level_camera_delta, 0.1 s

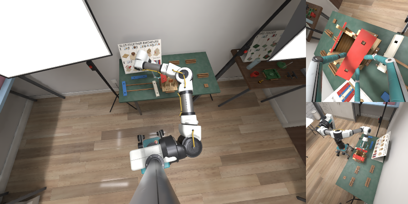R 80 848 616, 58 82 5, -81 58 -11, 58, tips 0 -45 199, 26 18 198, -25 17 199. Base. Camera 997, 0 93 36, 100 0 0

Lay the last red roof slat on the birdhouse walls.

R504504500500500500485t500515498i500490499m501489499 B500500500
